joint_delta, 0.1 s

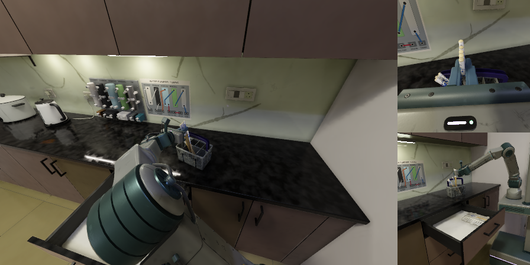R joints -86 37 -56 100 -71 46 116, 606 268 1107, 89 -44 -15, -43 -90 7, 6. Torso joints 437. Base. Camera 13 156 1469, 84 6 -54, 7 -100 0

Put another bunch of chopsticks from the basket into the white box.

R500501500499500501499494 B500500500
